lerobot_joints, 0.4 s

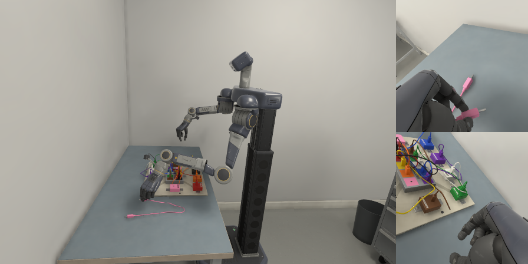R joints 103 77 -101 101 106 -57 -43, 364 -368 965, -8 12 -99, 82 57 0, 11, tips 15 29 124, 15 66 125, 6 43 74, -10 40 66, -22 39 60. L joints 35 31 -54 78 -11 -79 87, 578 279 858, 21 -10 -97, -45 -89 0, 1, tips 15 -34 124, 16 -56 126, 6 -44 66, -9 -41 58, -21 -40 53. Torso joints 648. Base. Camera 442 1238 1485, -12 -96 -27, -99 11 5
{"right_j1.pos": 102.8, "right_j2.pos": 77.0, "right_j3.pos": -101.1, "right_j4.pos": 101.1, "right_j5.pos": 106.2, "right_j6.pos": -57.1, "right_j7.pos": -43.2, "right_grip.pos": 12, "right_thumb_x.pos": 14.6, "right_thumb_y.pos": 28.5, "right_thumb_z.pos": 124.1, "right_index_x.pos": 15.1, "right_index_y.pos": 66.0, "right_index_z.pos": 125.4, "right_middle_x.pos": 6.2, "right_middle_y.pos": 43.3, "right_middle_z.pos": 74.0, "right_ring_x.pos": -10.2, "right_ring_y.pos": 40.4, "right_ring_z.pos": 66.3, "right_little_x.pos": -21.8, "right_little_y.pos": 38.9, "right_little_z.pos": 59.5, "left_j1.pos": 34.6, "left_j2.pos": 30.7, "left_j3.pos": -53.6, "left_j4.pos": 77.6, "left_j5.pos": -10.8, "left_j6.pos": -78.7, "left_j7.pos": 87.1, "left_grip.pos": 1, "left_thumb_x.pos": 15.2, "left_thumb_y.pos": -34.1, "left_thumb_z.pos": 124.0, "left_index_x.pos": 15.9, "left_index_y.pos": -56.5, "left_index_z.pos": 125.6, "left_middle_x.pos": 6.3, "left_middle_y.pos": -44.3, "left_middle_z.pos": 66.0, "left_ring_x.pos": -9.5, "left_ring_y.pos": -40.6, "left_ring_z.pos": 58.2, "left_little_x.pos": -21.3, "left_little_y.pos": -40.2, "left_little_z.pos": 52.8, "t1.pos": 648.4, "forward.pos": 0.0, "left.pos": 0.0, "turn_left.pos": 0.0}

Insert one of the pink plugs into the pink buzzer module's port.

{"right_j1.pos": 102.8, "right_j2.pos": 77.0, "right_j3.pos": -101.1, "right_j4.pos": 101.1, "right_j5.pos": 106.1, "right_j6.pos": -57.0, "right_j7.pos": -43.2, "right_grip.pos": 12, "right_thumb_x.pos": 14.7, "right_thumb_y.pos": 28.4, "right_thumb_z.pos": 124.2, "right_index_x.pos": 15.1, "right_index_y.pos": 66.2, "right_index_z.pos": 125.4, "right_middle_x.pos": 6.5, "right_middle_y.pos": 43.4, "right_middle_z.pos": 74.2, "right_ring_x.pos": -10.3, "right_ring_y.pos": 40.6, "right_ring_z.pos": 66.0, "right_little_x.pos": -21.5, "right_little_y.pos": 38.8, "right_little_z.pos": 59.5, "left_j1.pos": 44.9, "left_j2.pos": 25.8, "left_j3.pos": -63.4, "left_j4.pos": 90.0, "left_j5.pos": -7.1, "left_j6.pos": -79.7, "left_j7.pos": 58.0, "left_grip.pos": 0, "left_thumb_x.pos": 16.2, "left_thumb_y.pos": -40.1, "left_thumb_z.pos": 122.0, "left_index_x.pos": 17.0, "left_index_y.pos": -50.5, "left_index_z.pos": 123.5, "left_middle_x.pos": 6.2, "left_middle_y.pos": -44.3, "left_middle_z.pos": 63.9, "left_ring_x.pos": -10.0, "left_ring_y.pos": -41.9, "left_ring_z.pos": 57.0, "left_little_x.pos": -21.1, "left_little_y.pos": -40.6, "left_little_z.pos": 52.1, "t1.pos": 648.5, "forward.pos": 0.0, "left.pos": -0.2, "turn_left.pos": 0.0}
